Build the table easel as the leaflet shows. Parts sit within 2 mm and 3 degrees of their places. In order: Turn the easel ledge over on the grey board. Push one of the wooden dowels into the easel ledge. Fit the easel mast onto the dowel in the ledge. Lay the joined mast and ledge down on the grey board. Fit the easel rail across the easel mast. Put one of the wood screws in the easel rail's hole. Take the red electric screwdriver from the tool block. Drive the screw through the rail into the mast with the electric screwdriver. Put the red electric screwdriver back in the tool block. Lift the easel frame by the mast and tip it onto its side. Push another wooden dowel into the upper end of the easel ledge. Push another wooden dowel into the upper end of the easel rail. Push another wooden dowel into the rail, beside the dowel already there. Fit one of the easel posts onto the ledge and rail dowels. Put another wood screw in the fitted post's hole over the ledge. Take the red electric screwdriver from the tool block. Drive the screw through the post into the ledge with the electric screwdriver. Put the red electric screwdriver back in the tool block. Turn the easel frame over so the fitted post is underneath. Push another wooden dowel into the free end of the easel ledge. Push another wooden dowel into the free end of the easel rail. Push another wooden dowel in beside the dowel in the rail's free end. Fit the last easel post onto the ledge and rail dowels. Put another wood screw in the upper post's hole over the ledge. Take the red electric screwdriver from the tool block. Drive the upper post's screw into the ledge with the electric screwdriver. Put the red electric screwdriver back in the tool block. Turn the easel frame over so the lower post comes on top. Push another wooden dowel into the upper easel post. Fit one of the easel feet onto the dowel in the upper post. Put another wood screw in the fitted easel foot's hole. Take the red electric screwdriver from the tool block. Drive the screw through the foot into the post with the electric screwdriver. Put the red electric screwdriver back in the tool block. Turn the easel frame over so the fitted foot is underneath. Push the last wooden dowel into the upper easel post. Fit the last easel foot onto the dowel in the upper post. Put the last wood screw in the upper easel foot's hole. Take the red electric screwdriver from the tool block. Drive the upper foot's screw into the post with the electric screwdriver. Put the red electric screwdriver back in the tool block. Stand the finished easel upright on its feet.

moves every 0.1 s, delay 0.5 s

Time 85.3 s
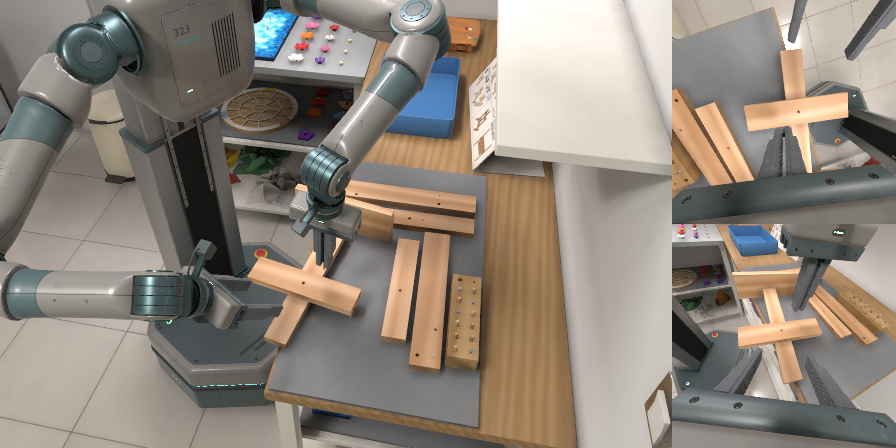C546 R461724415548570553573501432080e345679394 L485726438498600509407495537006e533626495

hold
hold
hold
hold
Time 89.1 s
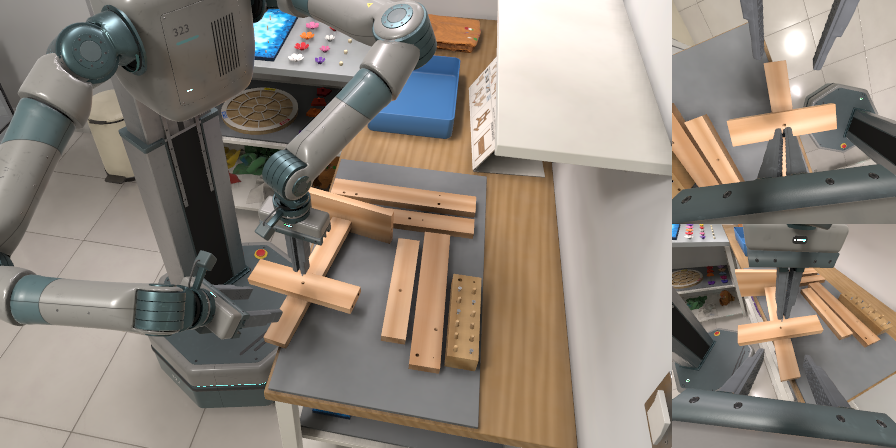C546 R461729410545567559578502438072e349683394 L478730437503600506408500539006e528627491

R503515498505491496500
R505513507503494498500
R504509510
R502504507
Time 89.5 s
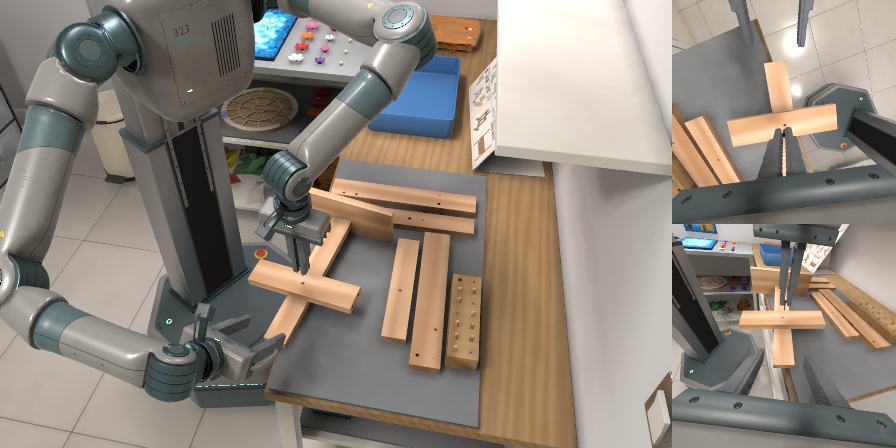C546 R462737401538557573588501453072e362689395 L478730437503600507408500539006e528627491

hold
R500499502
hold
hold
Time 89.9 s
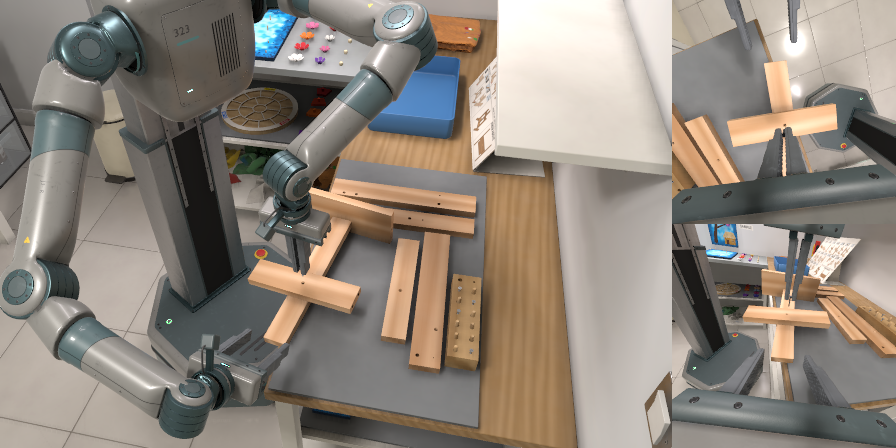C546 R463742402533551579592500461072e370693396 L478730437503600507408500539006e528627491

hold
R503504510
R507510518500500499500
R510514525
R510515526
R509512522
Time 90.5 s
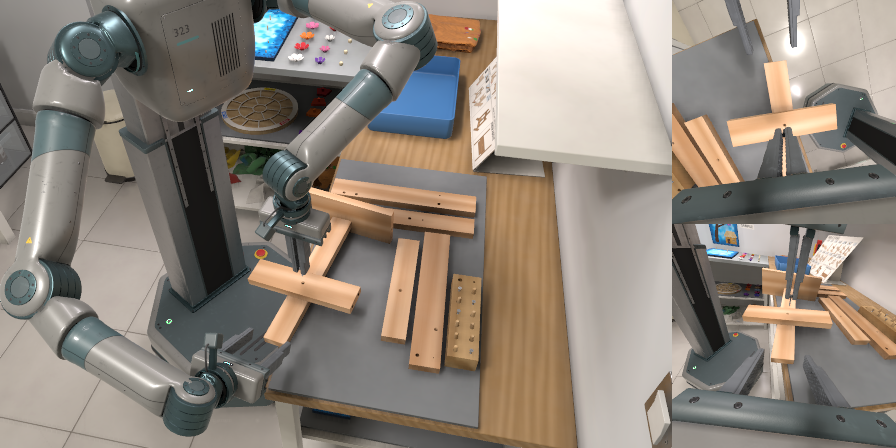C546 R463742402533552579592500461072e370693396 L478730437503600507408500539006e528627491

R507510518
R504505511
R502502506
hold
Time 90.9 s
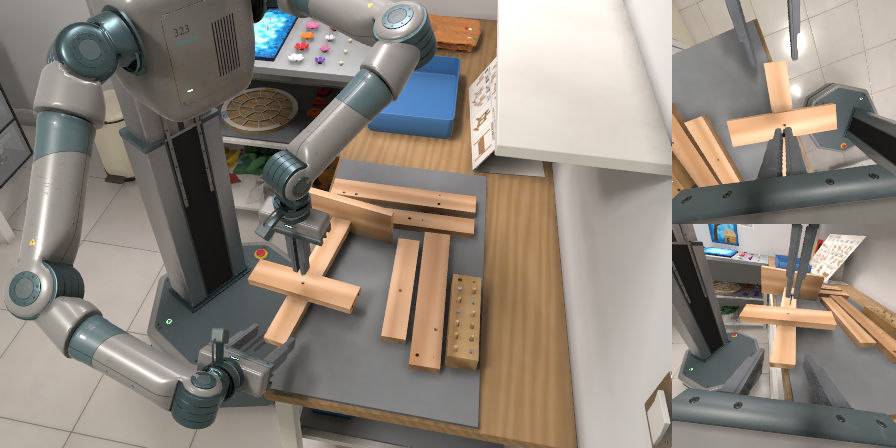C546 R466746409534551579592499461072e371696398 L478730437503600507408500539006e528627491

hold
hold
R500499501500500500460
R500499501500500500460
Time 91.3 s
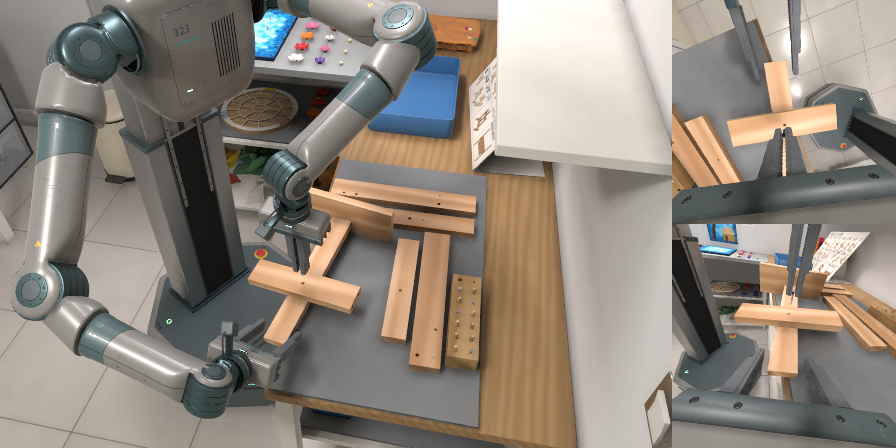C546 R468749413534551579592499461072e371698400 L478730437503600507408500539006e528627491

R500499501500500500460
R500499501500500500490
R502498501500499500490 L501499501500499500500
R505497500500498500490 L504498500500498500500
R508497498500497500500 L506498499500497500500
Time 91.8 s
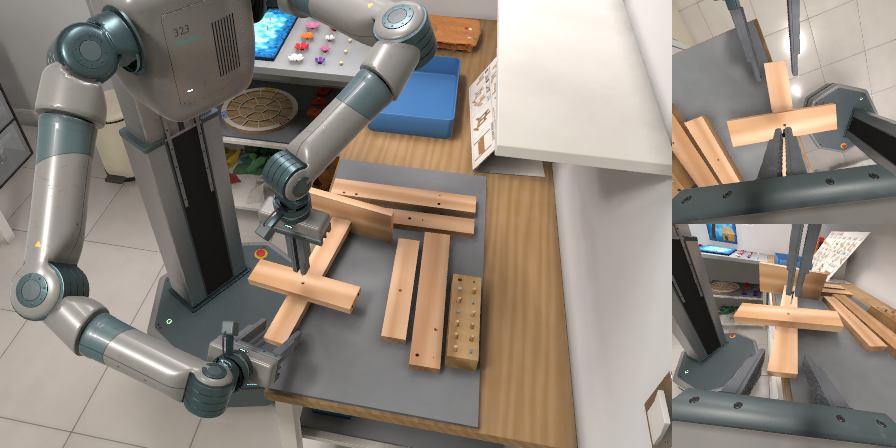C546 R468749413534551579592499461050e371698400 L478730437503600507408500539006e528627491

R511497497500496500500 L508497498500496500500
R512497497500495501500 L508497498500496500500
R513498497500495500500 L508498499499496500500
R512498497500495500500 L508499499499496500500
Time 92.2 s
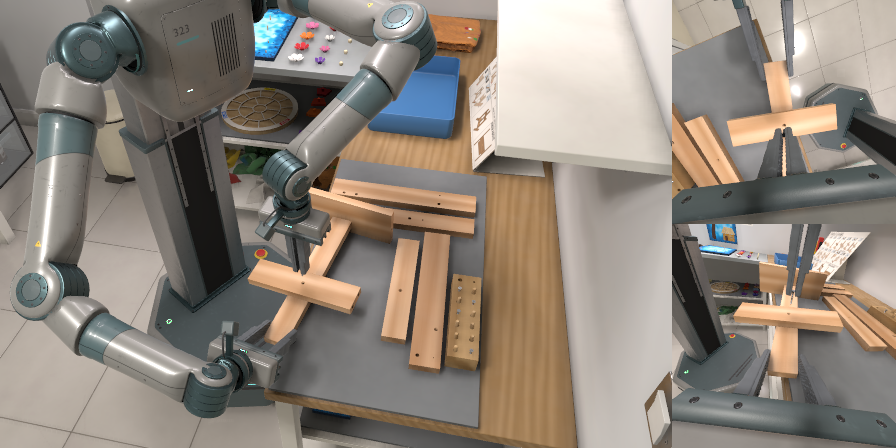C546 R468749413534551579592499461050e372698400 L478730437503600507408500538006e528627491

R512498498500496500500 L508499499500495500500
R512498498499496500500 L509499498500495500500
R513498498499496500500 L508500498500495500500
R512499498500496500500 L508501499500496500500
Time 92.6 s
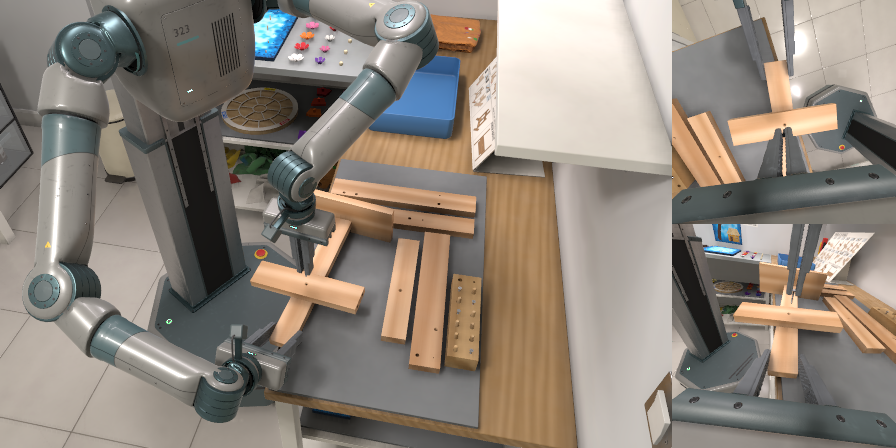C546 R472749412529551581594500466050e380698399 L481729436502600507406500534006e529627492

R511500498500497500500 L507501500500496500500
R507501499500498500500 L506500500
R504501500
hold
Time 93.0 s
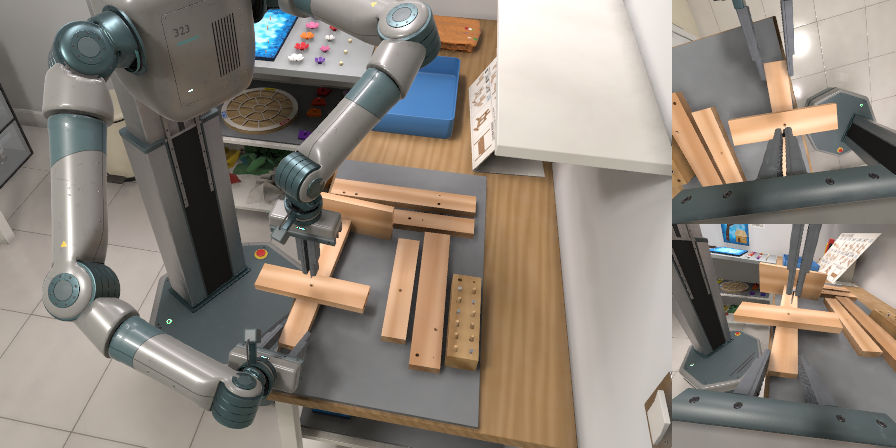C546 R476749410525551582596499471050e389697399 L484729435502600507404500529006e530627493

hold
hold
hold
R501500501499500500522
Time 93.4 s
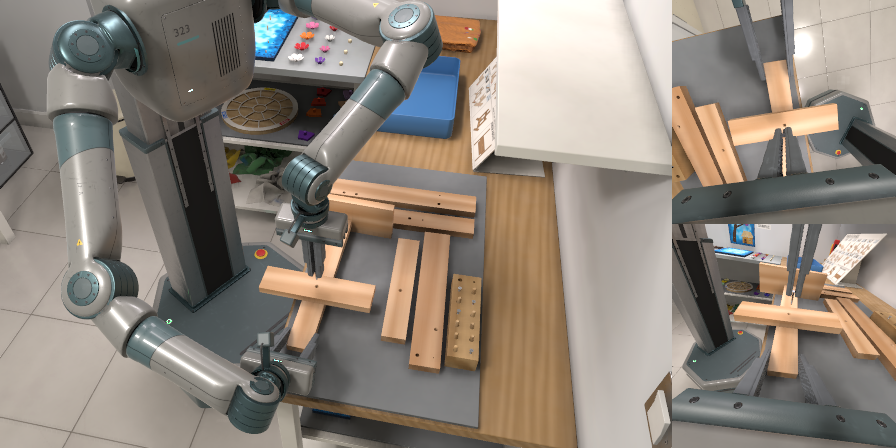C546 R479749409521551583597500476050e395696399 L486730435502600507403500525006e531628493

hold
R500499500
R499497499
R497491492
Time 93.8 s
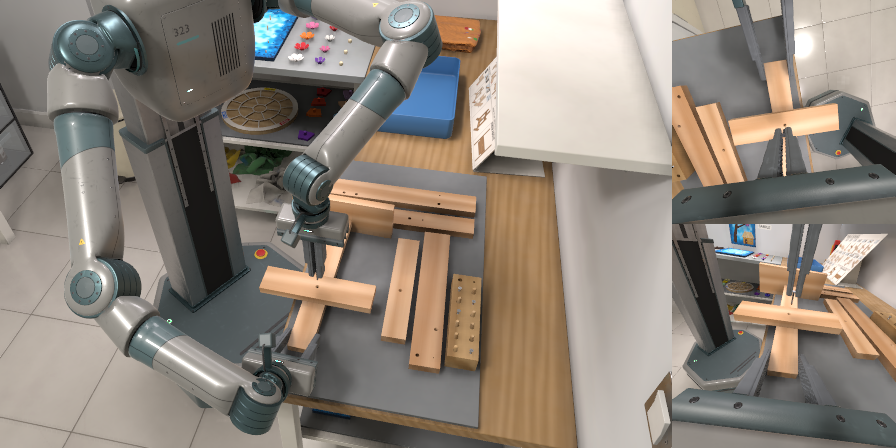C546 R479749409521551583597500476050e395696399 L486730435502600507403500525006e531628493

R495484483
R493477475
R491474471
R491476473
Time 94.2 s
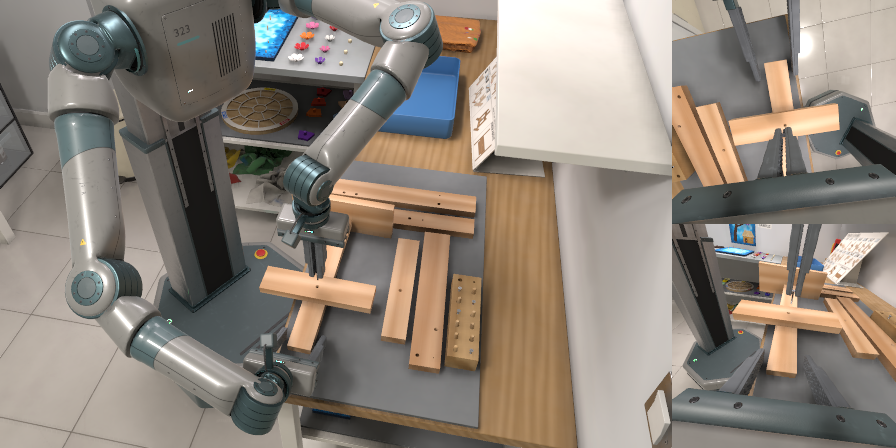C546 R479749409521552583597500476072e395695399 L486730435502600507403500525006e531628493

R493479478
R495487487
R498493495
hold
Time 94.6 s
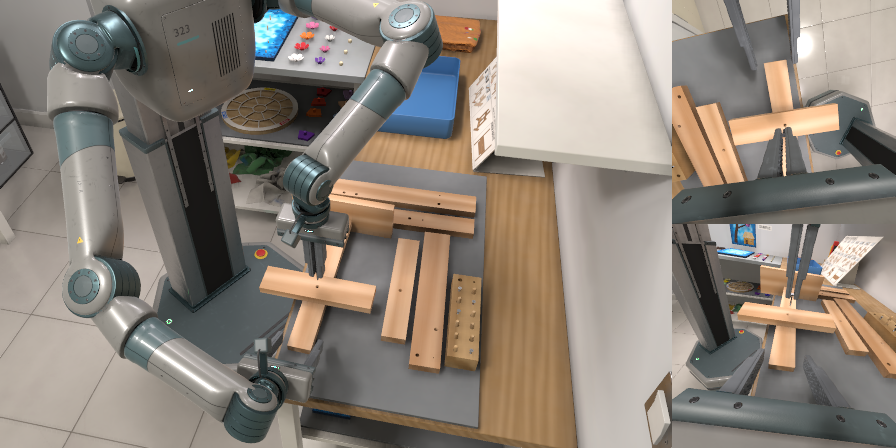C546 R478743401521552583597499476072e396691396 L486730435502600507403500525006e531628493

hold
hold
L499505502499500500500
L499511503499500499500
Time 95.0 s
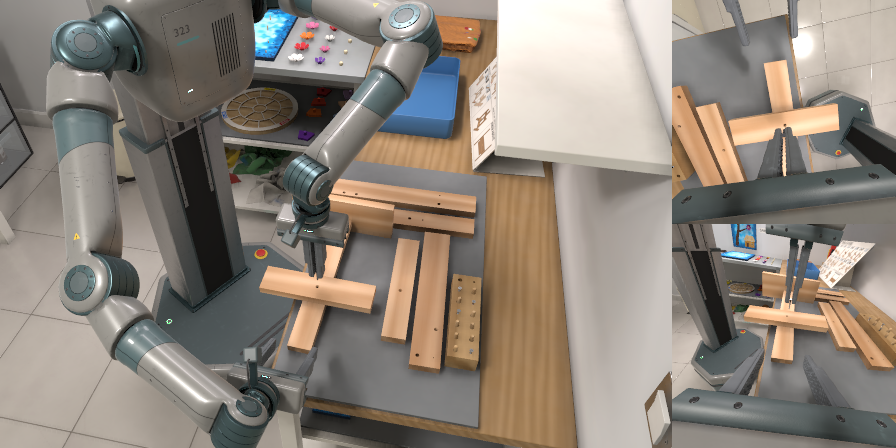C546 R476738395521552583597500476072e398687394 L486730435502600507403500525006e531628493

L499514503
L499513503499500499500
L500512502
L500512503
L500511502
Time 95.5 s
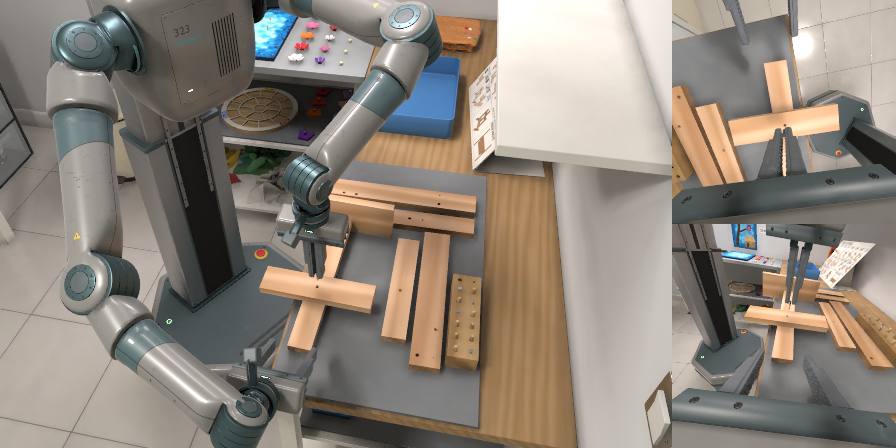C546 R476738395521552583597500476072e398687394 L486731435502600507403500525006e531628493

L500510502
L499507501
hold
hold
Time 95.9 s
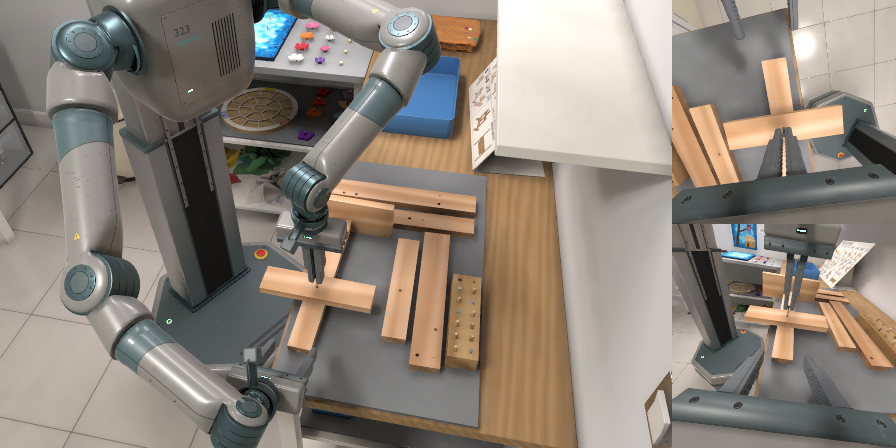C546 R476738395521552583597500476072e398687394 L486736435503600506403501525006e530631493

hold
L499500502
L500501502e498499499
L500502502e499501499
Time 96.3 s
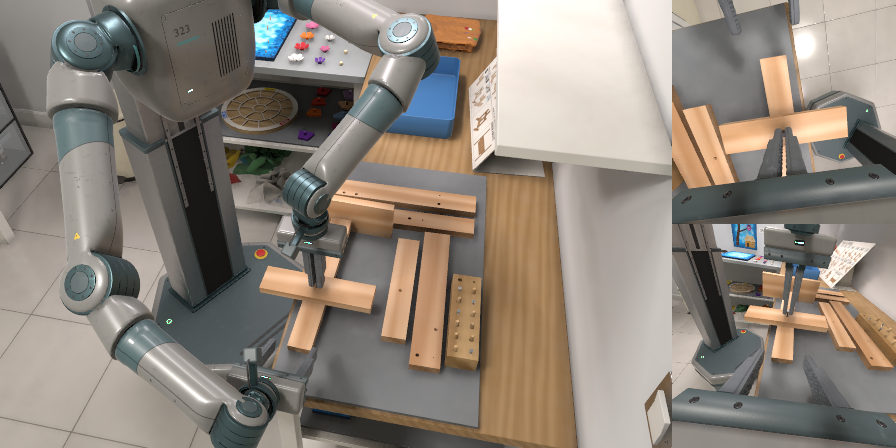C546 R476738395521552583597500476072e398687394 L486739435503600506403501525006e530633492

L500503502
L500504502
L500504502
L500503502
hold
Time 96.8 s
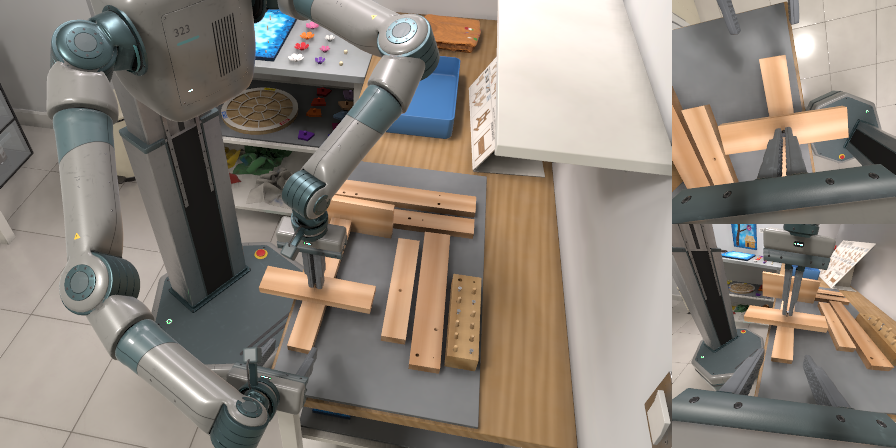C546 R476738395521552583597500476072e398687394 L486740435503600506403501525006e529633492

hold
hold
L500502502500500500540
L500501501500500500540
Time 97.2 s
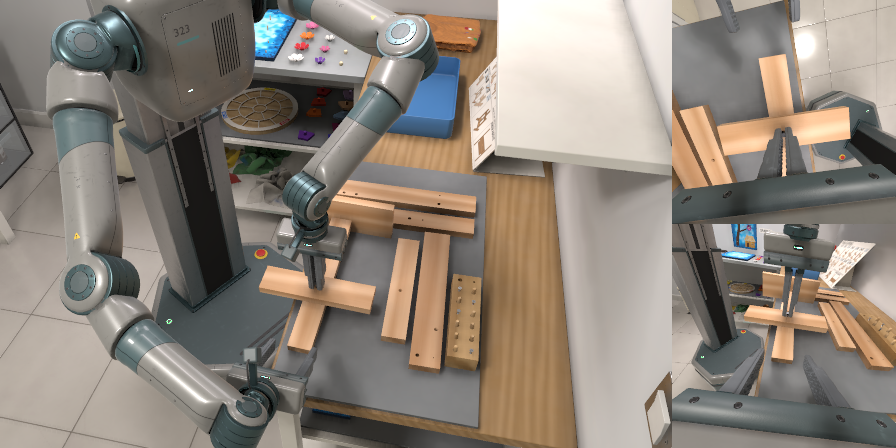C546 R476738395521552583597500476072e398687394 L486740435503600506403501525006e529634492

L500500501500500500540
L500495501500500500519
L499486501
L499477502499499502500
L500468510498494511500
L503463521498488521500
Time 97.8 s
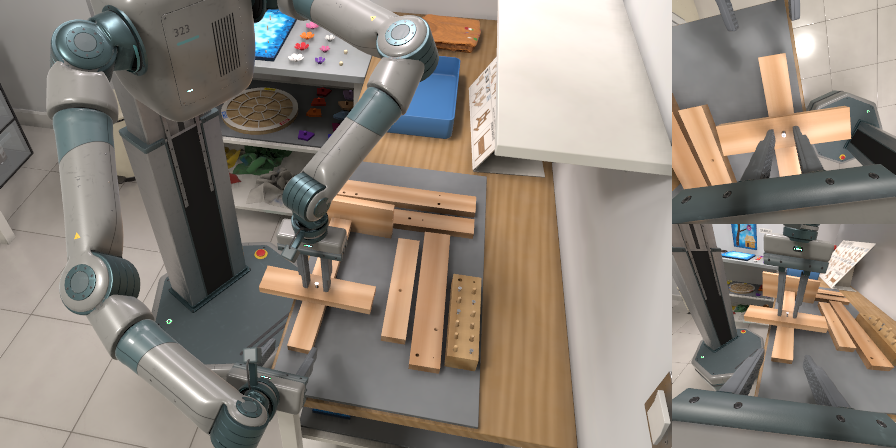C546 R476738395521552583597500476072e398687394 L486741436503600506403501525046e529634492

L508465533499482529500
L511471543501478532500
L515478551504476532500
L517482555507475531500
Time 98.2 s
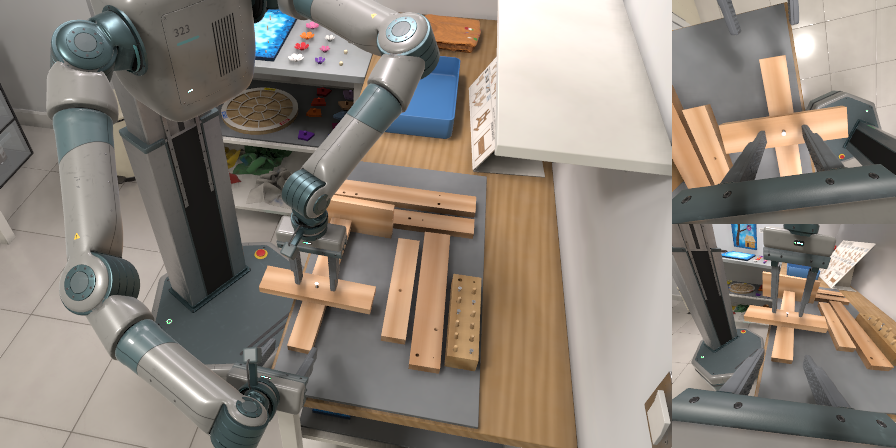C546 R476738395521552583597500476072e398687394 L485736436502600505403500524065e532631494

L520484558509474529500e539527587
L523486560511474527500
L526487562513473524500
L527489562515474522500
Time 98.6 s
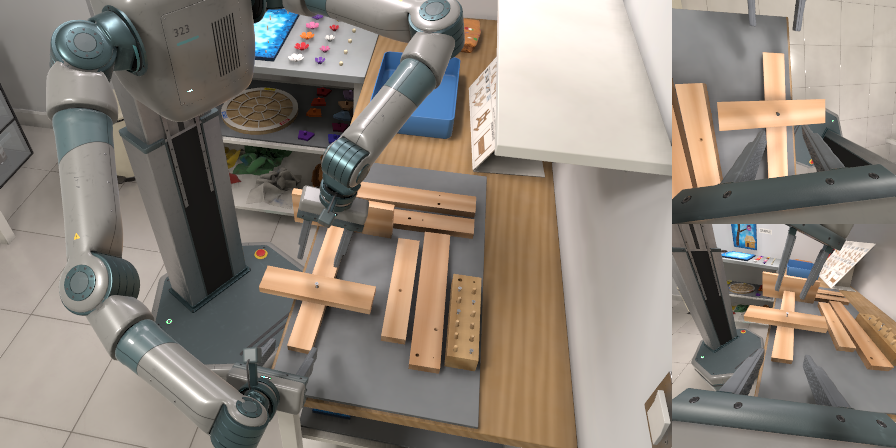C546 R476738395521552583597500476072e398687394 L488725447469595501405469504065e552635519

L528490562516474520500
L529491561517474518500
L530492560518474516500
L531493559518474514500
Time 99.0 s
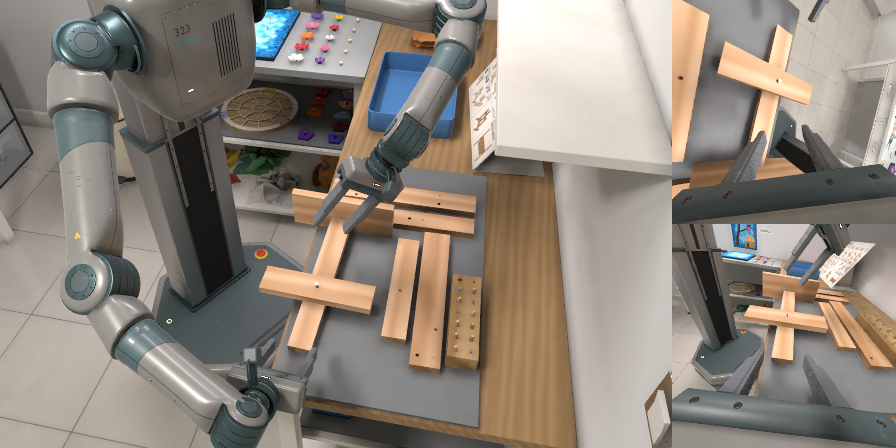C546 R476738395521552583597500476072e398687394 L495720466440580495424441472065e564643550

L531493559518474512500e490494575
L532494559518474511500e486490574
L533494559517474510500e482488571
L534495558517473509500e478488568
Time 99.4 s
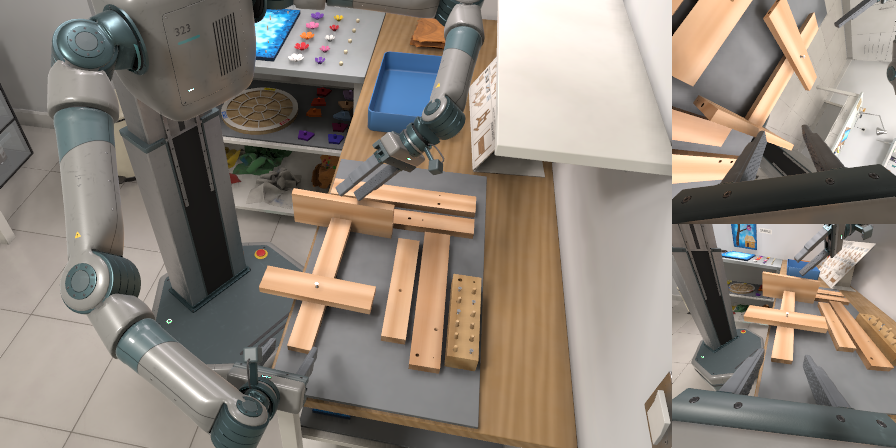C546 R476738395521552583597500476072e398687394 L505717487425565486454434440065e566646580

L535495558517473507500
L535495558517473507500
L535496558517473506500
L536496557517473505500
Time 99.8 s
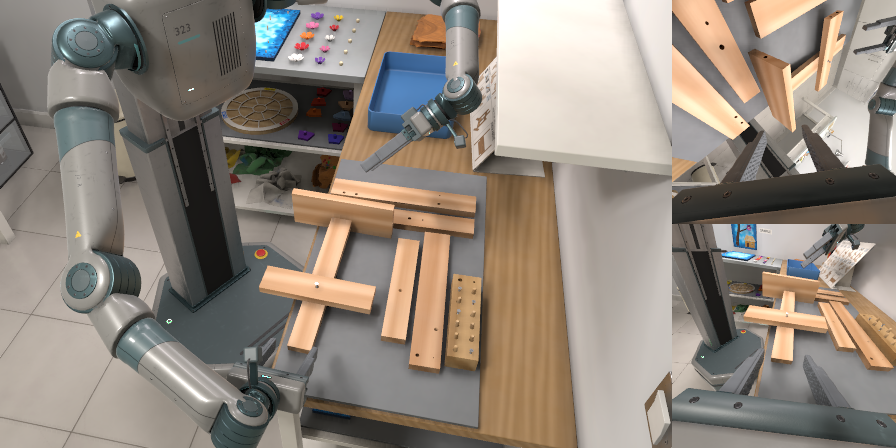C546 R476738395521552583597500476072e398687394 L516715508422557474486445418065e561643607

L536496557516473504500
L537496557515473504500
L537497558515472503500
L538496558514472503500
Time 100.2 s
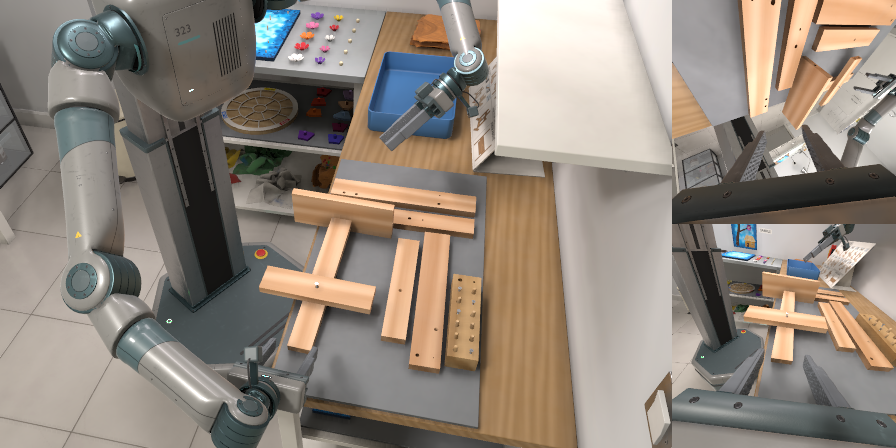C546 R476738395521552583597500476072e398687394 L528713528428557461520463409065e550639631

L539496558514472502500
L539496558513472502500e462497531
Re503497499 L539496558513472501500e464498528
L539495558512471501500e465498525
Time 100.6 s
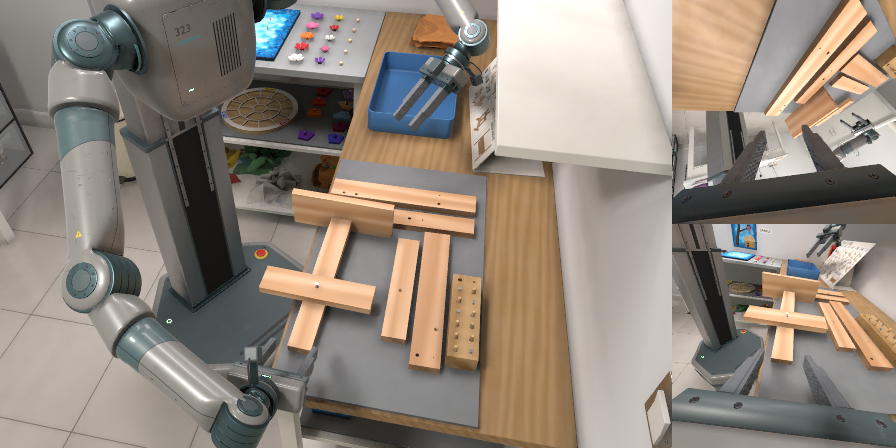C546 R476738395521552583597500476072e398687394 L541712548439561449551481416065e536637649

L539495558511471501500e469496521
L540495559510471500500e472495518
L540495559510471500500e475495515
L540494560509470500500e476493512
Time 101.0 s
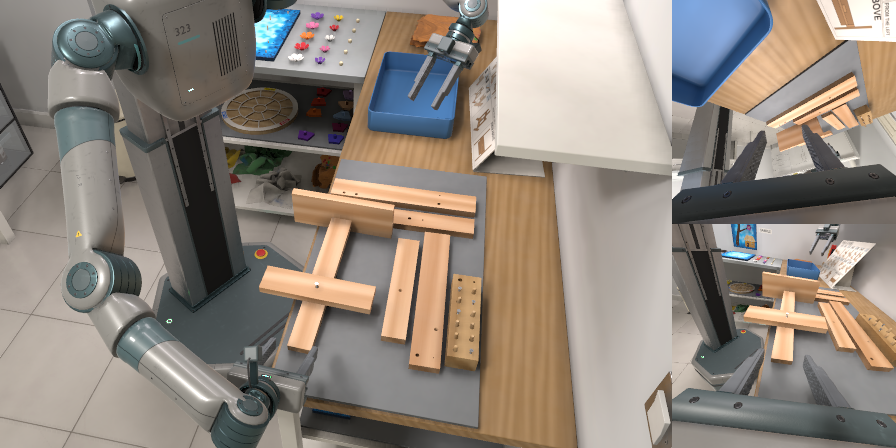C546 R476738395521552583597500476072e398687394 L555711569456569442577496437065e521636661

L540494560508470500500e481494510
L540493560507470499500e484493508
L540492560507470499500e488493506
L540492561506470499500e489494505
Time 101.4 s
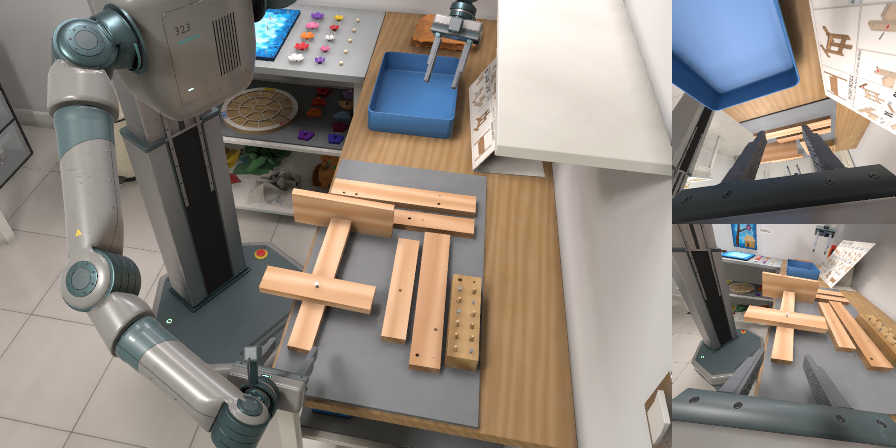C546 R476738395521552583597500476072e398686394 L569710589476576439594503467065e510634668

L540492561506470499500e494496503
L540492561505470499500
L540492561504470498500
L540491562503470498500
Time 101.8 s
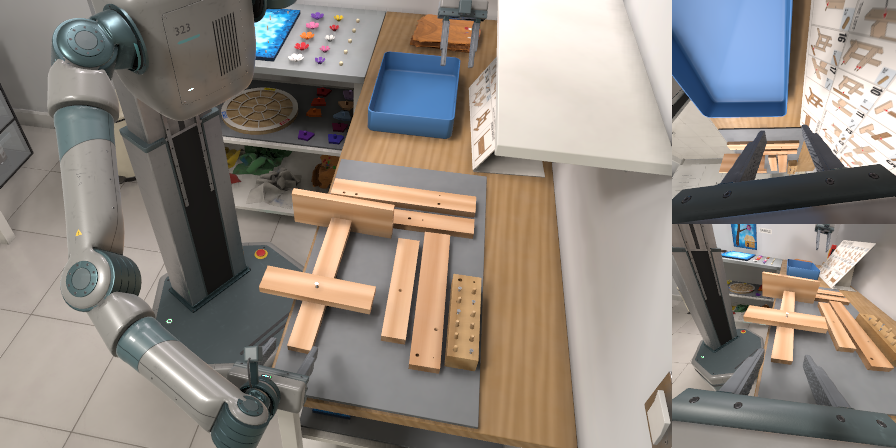C546 R476738395521552583597500476072e398687394 L583708610498581442600505503065e504632671

L540491562502470498500e504496497
L540491562502469498500e508499496
L540491561501469497500e511500495
L540491561500468497500e513499493
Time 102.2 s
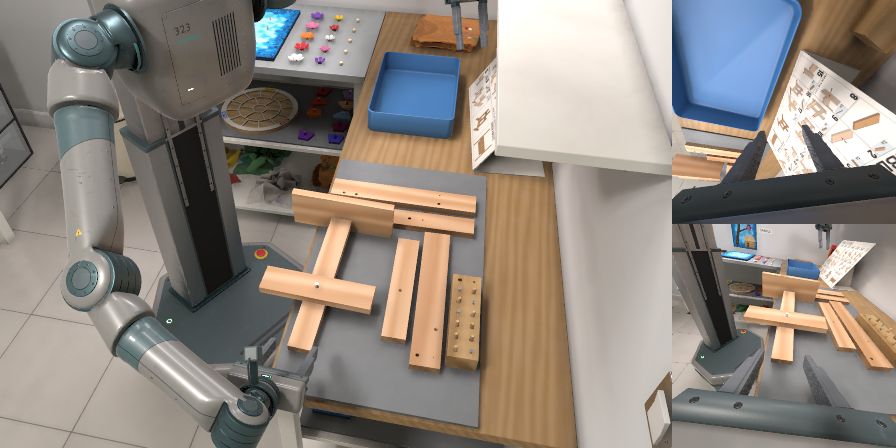C546 R476738395521552583597500476072e399686394 L597706632517585450592504538065e502630672

L539494560499468496500e517501492
L537498555499468496500e519503491
L532505539499475497500
L525512522499482498500
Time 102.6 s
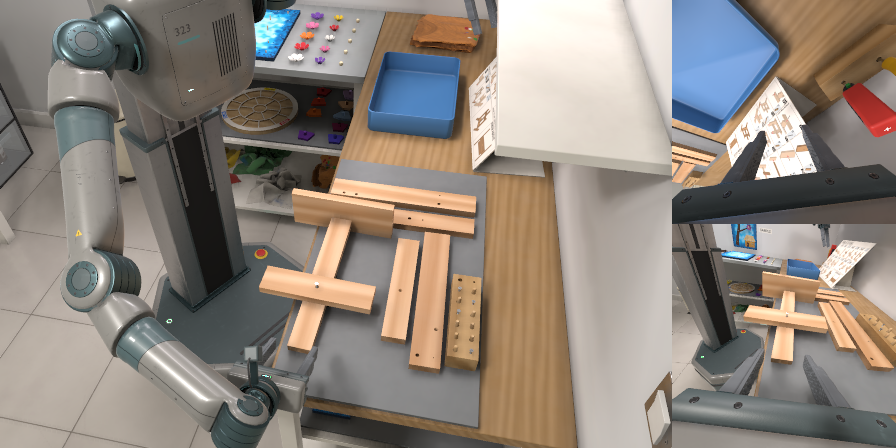C546 R476738395521552583597500476072e398687394 L610703654535585462573501569065e504629671

L516511508
L507506502501496499500
hold
hold
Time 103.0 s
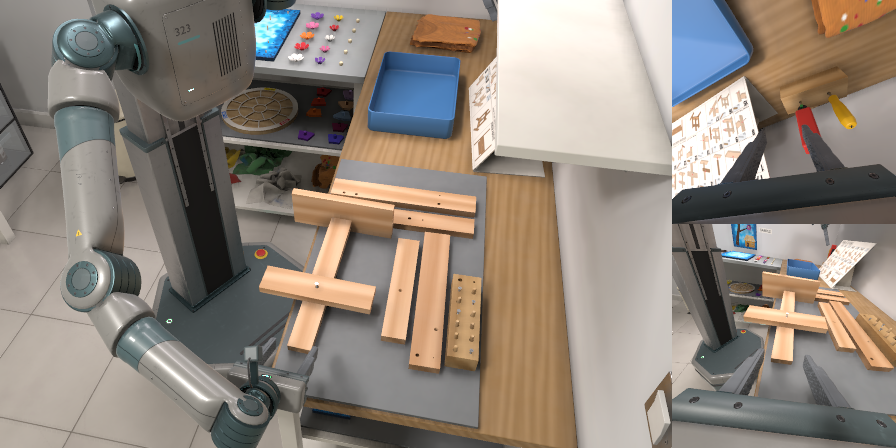C546 R476738395521552583597500476072e398687394 L624702674550583476542500591065e510630668

hold
hold
hold
R499499500
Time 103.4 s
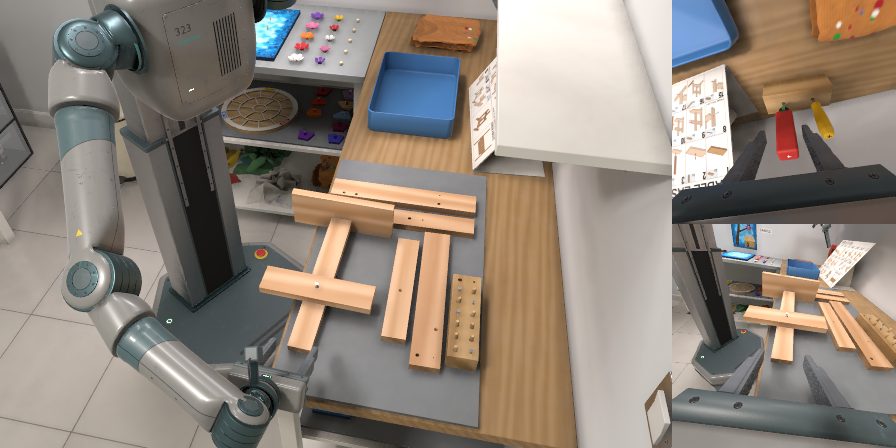C546 R476738395521552583597500476072e398687394 L629705678553583482531501595065e513631666

hold
L497498498
hold
hold
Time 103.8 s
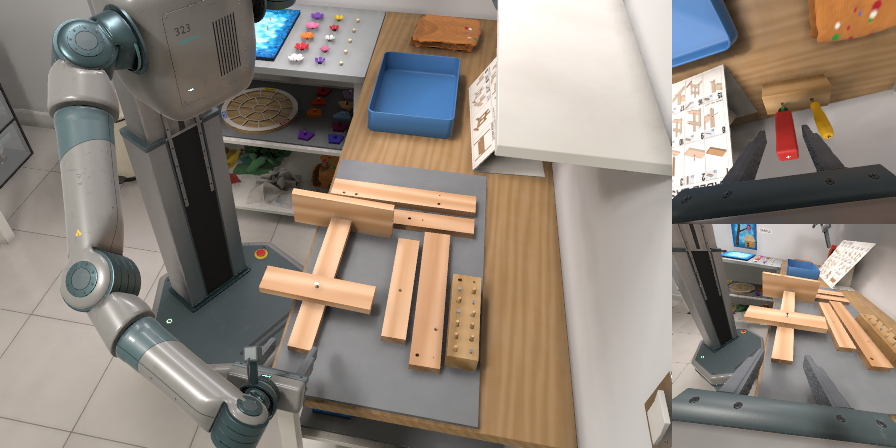C546 R476738395521552583597500476072e398687394 L629705678553583482531500595065e513631666

hold
L505510498
L512522497500499501500
L520536493
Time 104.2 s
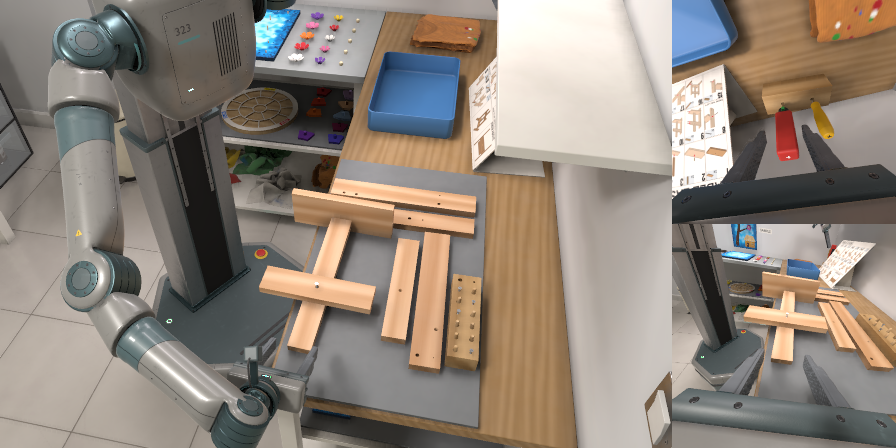C546 R476738395521552583597500476072e398687394 L629705677554583482531500595065e513630667

L525542492
L524540491
L521534493
L517525495
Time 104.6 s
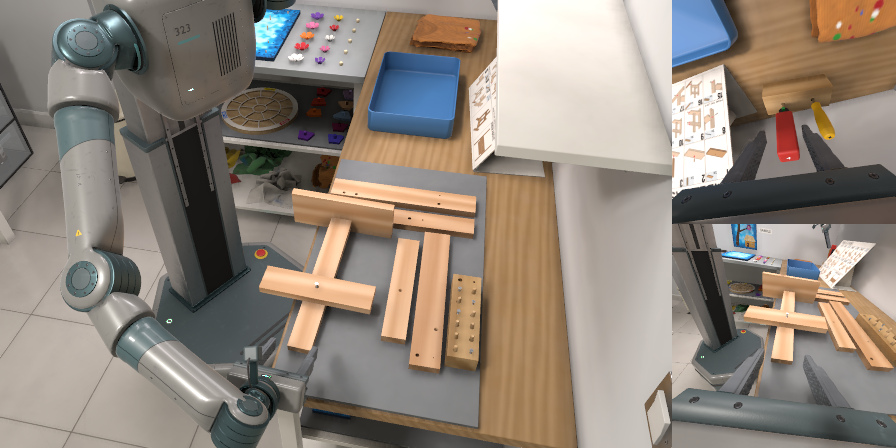C546 R476738395521552583597500476072e398687394 L631708677553583482531500595065e515632665

L513518496
L509510497
hold
hold
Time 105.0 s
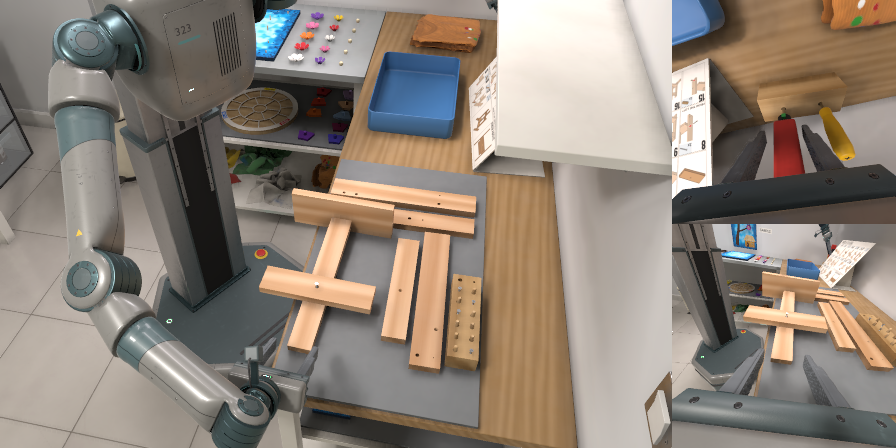C546 R476738395521552583597500476072e398687394 L639723674553583482531501595065e529638655

L498498500
hold
hold
hold
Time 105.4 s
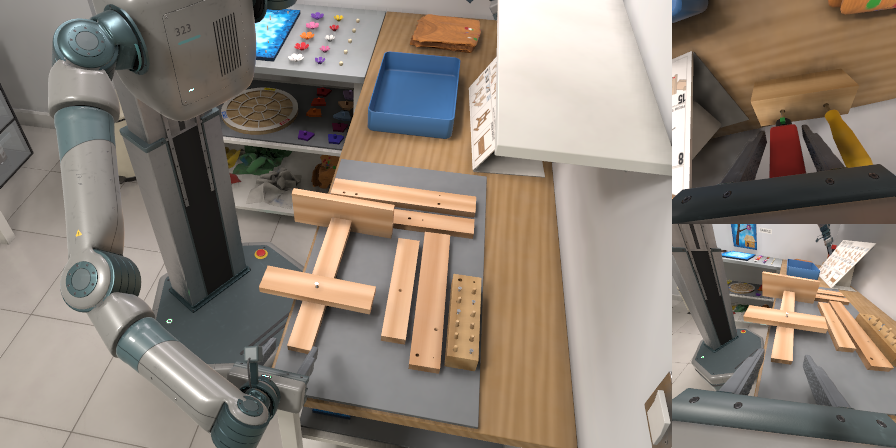C546 R476738395521552583597500476072e398687394 L643728673553583483531500595065e538641647

hold
hold
hold
L498497499500500499460
L498497499500500499460
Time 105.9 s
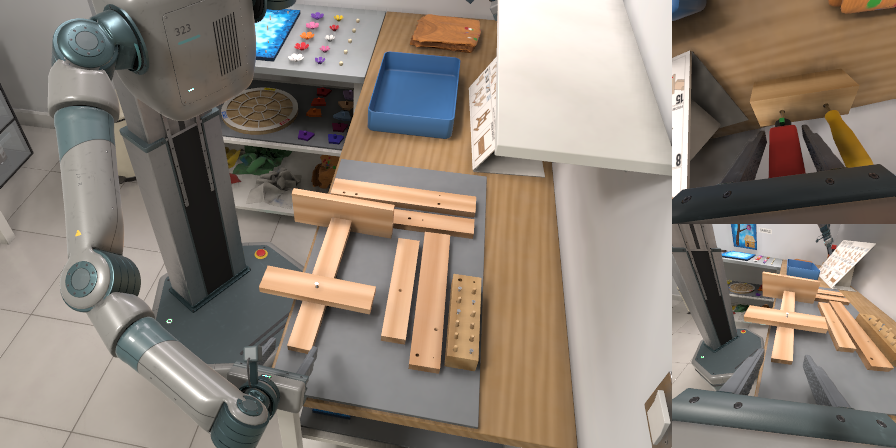C546 R476738395521552583597500476072e398687394 L643728673553583483531500595065e538641647

L498498499500500500460
L498498498500500500490
L498494498500500500490
L497484498499500500490
L498473498
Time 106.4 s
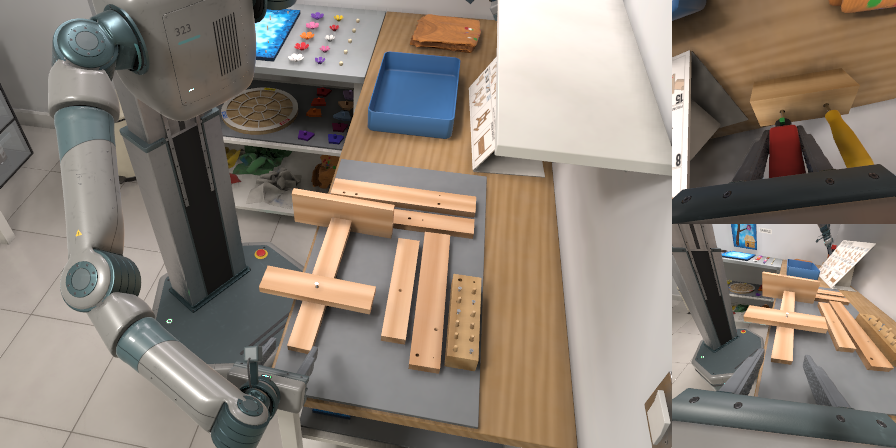C546 R476738395521552583597500476072e398687394 L643728673553583483530500595042e537641647

L497464499
L497458499499500500500
L497452499
L493449497498503499500
